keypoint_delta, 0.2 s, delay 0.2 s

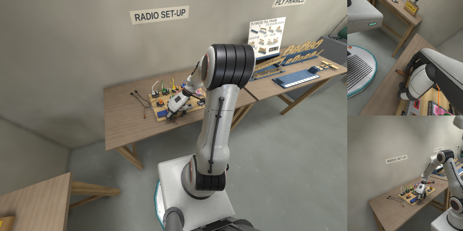R 25 690 476, 3 100 -5, -90 0 -43, 30, tips 23 30 161, 23 100 158, 9 62 106, -14 57 94, -31 56 85. Base. Camera 715, 0 81 58, 100 0 0

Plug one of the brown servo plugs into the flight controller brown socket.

R492498480485501495513501512t502511493i502489498m500500500r500500501l500500501 B500500500
